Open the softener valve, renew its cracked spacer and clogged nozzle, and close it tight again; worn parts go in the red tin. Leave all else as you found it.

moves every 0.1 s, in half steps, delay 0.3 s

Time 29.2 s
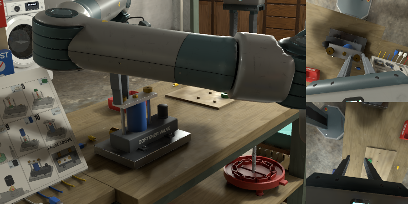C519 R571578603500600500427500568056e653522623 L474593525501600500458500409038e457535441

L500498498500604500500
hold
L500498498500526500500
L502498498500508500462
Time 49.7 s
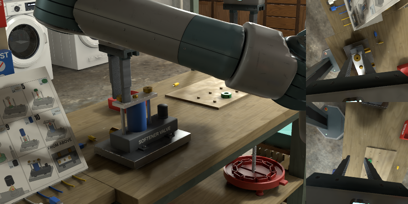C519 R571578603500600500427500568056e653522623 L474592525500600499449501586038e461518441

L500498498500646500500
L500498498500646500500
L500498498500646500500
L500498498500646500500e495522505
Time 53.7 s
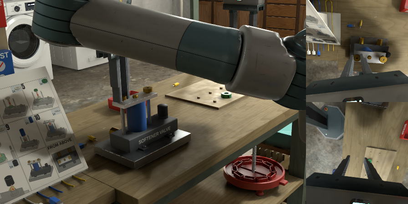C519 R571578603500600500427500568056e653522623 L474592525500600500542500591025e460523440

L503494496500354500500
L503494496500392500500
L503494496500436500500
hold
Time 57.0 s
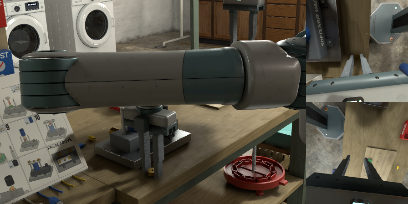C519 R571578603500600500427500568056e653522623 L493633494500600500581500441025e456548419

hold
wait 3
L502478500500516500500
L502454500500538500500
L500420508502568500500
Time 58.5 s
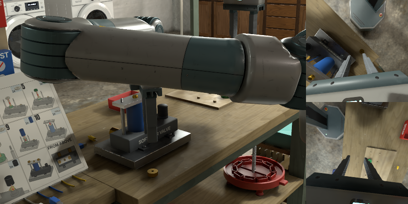C519 R571578603500600500427500568056e653522623 L493608502500600501508500400046e457535423

L497404593500624500500e513466594
L496422605502624502500e515478605
L497438615502624502500e519486616
L497452624502624502500e522496622
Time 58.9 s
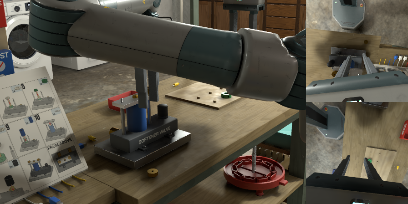C519 R571578603500600500427500568056e653522623 L493590515501600500444500417046e458527435

L497466622500618500500e524504621
L498494595502592500500
L499518561502560500500
L499526528
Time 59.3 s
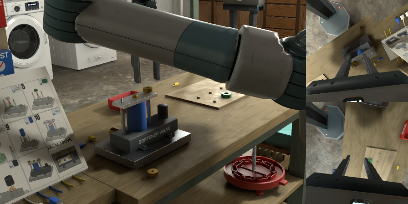C519 R571578603500600500427500568056e653522623 L492580533500600500405500469046e461523452

hold
L500506502502504502500
hold
hold
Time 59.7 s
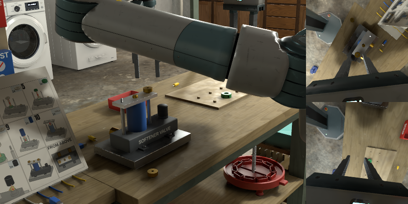C519 R571578603500600500427500568056e653522623 L492582543501600499400501502046e463526463

hold
hold
hold
hold
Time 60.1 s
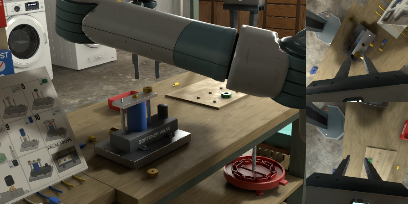C519 R571578603500600500427500568056e653522623 L492583544500600500400500503046e463526464

L501512496
L500528498
L498546498
L498552498
L499546496
L501536496
hold
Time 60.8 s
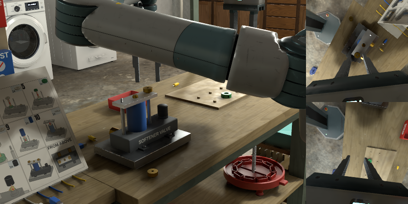C519 R571578603500600500427500568056e653522623 L492586544500600500400500503046e463528464

hold
hold
L500500498502500500460
L500500498502500500460
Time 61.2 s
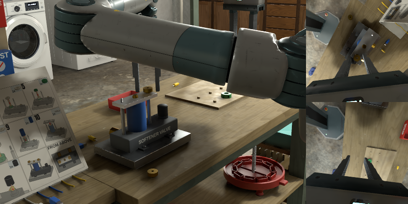C519 R571578603500600500427500568056e653522623 L492593543500600500400500503046e462532464

L500500498500500498460
L501498496500500500490
L501498496500500500490
L501498496500500500490
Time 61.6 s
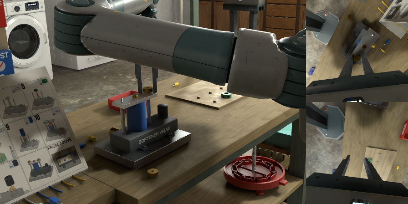C519 R571578603500600500427500568056e653522623 L492593544500600500400500503027e462533464

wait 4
L500498498500484500500
L500498498500462500500
L500498498500424500500e504488503
L500498498500390500500
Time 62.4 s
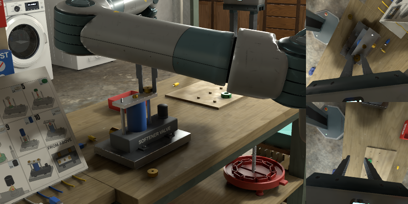C519 R571578603500600500427500568056e653522623 L492593544500600500400500503027e462533464

L500498498500366500500
L500498498500354500500e505476497
L500498498500350500500
L501498496500348500500
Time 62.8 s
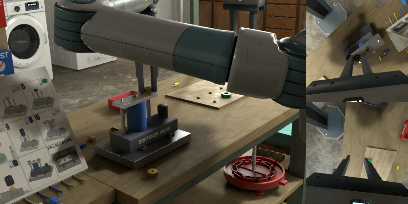C519 R571578603500600500427500568056e653522623 L492593544500600500407500463027e462531464

L501498496500346500500
L501498496500346500500e506474499
L501498496500346500500
L501498496500348500500
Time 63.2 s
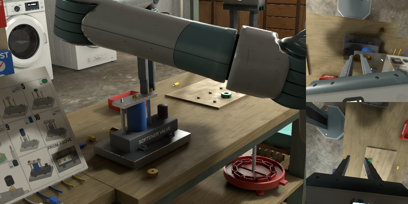C519 R571578603500600500427500568056e653522623 L492593544500600500462500408027e463527463

L501498496500348500500e508474501
L501498496500348500500
L501498496500346500500
L501498496500346500500e510470500
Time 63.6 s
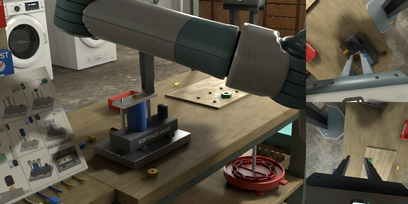C519 R571578603500600500427500568056e653522623 L492593544500600500542500409027e464523463

L501498496500346500500
L501498496500348500500
L501498496500348500500e514468503
L501498496500348500500
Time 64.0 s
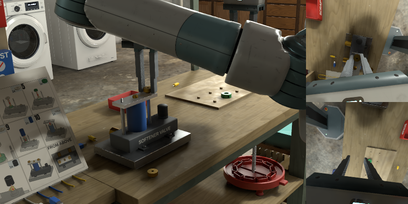C519 R571578603500600500427500568056e653522623 L492593544500600500595500468027e465519463

L501498496500346500500
L501498496500346500500e517464505
L501498496500346500500
L501498496500348500500
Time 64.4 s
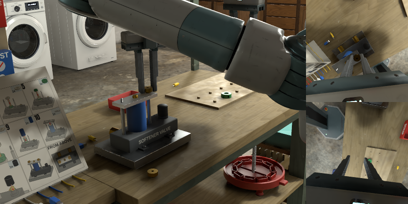C519 R571578603500600500427500568056e653522623 L492593544500600499588500547027e467514463

L501498496500348500500
L501498496500348500500e523460506
L501498496500346500500
L501498496500354500500
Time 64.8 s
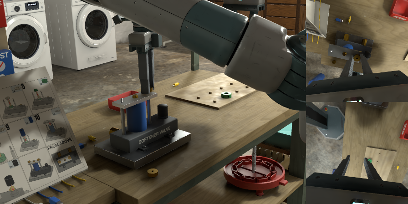C519 R571578603500600500427500568056e653522623 L492593544500600499525500597027e470508463

L501498496500392500500
hold
hold
L500498498500490500500
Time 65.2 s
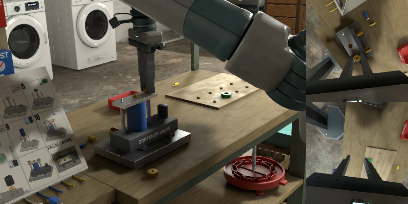C519 R571578603500600500427500568056e653522623 L492593544500600500448500585027e474501464

hold
hold
hold
L501498496500500500511
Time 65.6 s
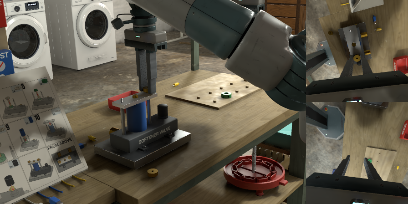C519 R571578603500600500427500568056e653522623 L492593544500600500433500574027e475499464

hold
hold
hold
L500498498500508500500
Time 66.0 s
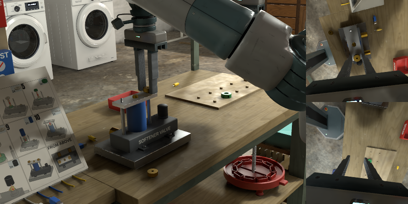C519 R571578603500600500427500568056e653522623 L492593544500600500433500574038e475499464

L500498498500544500500
L500498498500586500500
L500500498502620500500e478538498
L501500496502638500500
L501500496500644500500
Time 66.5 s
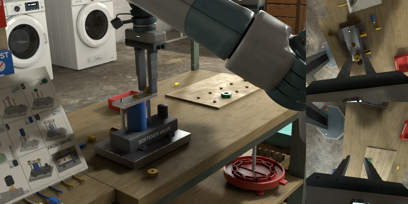C519 R571578603500600500427500568056e653522623 L492593544500600499441501581038e475499464

L501498496500646500500
L500498498500646500500
L500498498500646500500e482538501
L500498498502646500500
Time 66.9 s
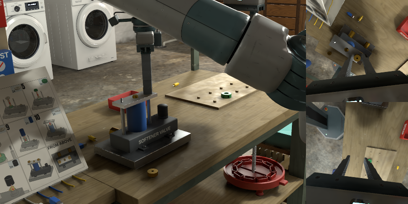C519 R571578603500600500427500568056e653522623 L492593543500600500509500600038e471505463

L501500496502646500500
L501498496500646500500
L501500496500646500500e487534502
L500498498500646500500
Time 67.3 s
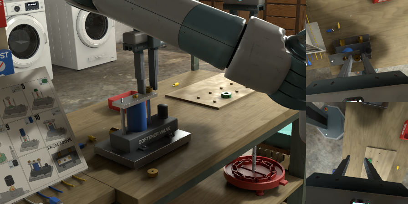C519 R571578603500600500427500568056e653522623 L492593544500600500577500564038e468511463

L500500498500646500500
L500498498500646500500
L500500498500646500500e491530504
L500498498502646500500
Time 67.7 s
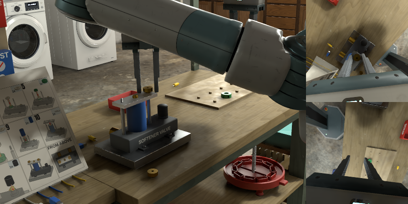C519 R571578603500600500427500568056e653522623 L492593543500600500600500491038e466516463

L500498498500646500500
L501498496500646500500
L500498498500646500500
L500500498500646500500e493528503
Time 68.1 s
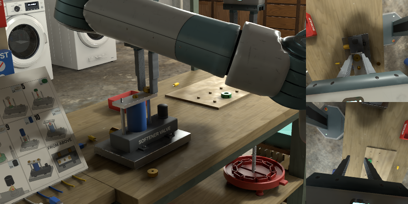C519 R571578603500600500427500568056e653522623 L492593544500600500564500423038e465521463

L500500498500646500500
L501498496500646500500
L501498496500640500500
L501498496500604500500
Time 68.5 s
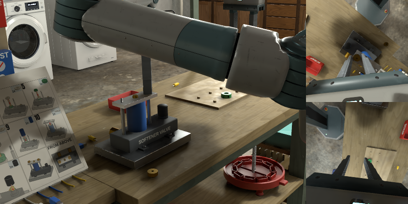C519 R571578603500600500427500568056e653522623 L492593544500600500491500400038e463526463

hold
hold
L500498498500508500462
hold
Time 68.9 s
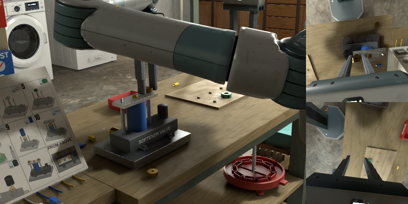C519 R571578603500600500427500568056e653522623 L492593543500600500430500428038e462529463

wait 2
L500498498502498500500
L500498498500484500500e502492500
L500496498500462500500
L500496498500426500500
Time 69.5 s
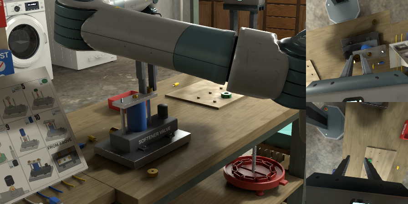C519 R571578603500600500427500568056e653522623 L492593544500600500426500433027e462530463

L500496498500394500500
L500496498500370500500
L501496496500360500500e506474499
L501496496500356500500
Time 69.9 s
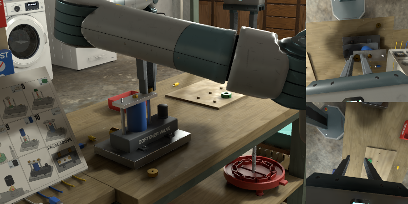C519 R571578603500600500427500568056e653522623 L492593544500600500443500418027e463529463

L499496496500354500500
L499496496500354500500
L501496496500352500500e509472504
L501496496500352500500
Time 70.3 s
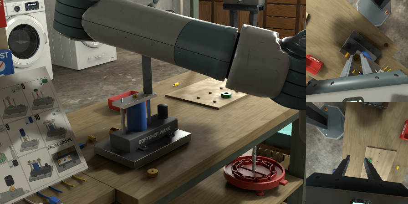C519 R571578603500600500427500568056e653522623 L492593544500600500513500401027e463525463

L501496496498352500500
L501496496498354500500e511470504
L501498496500354500500
L501498496500354500500
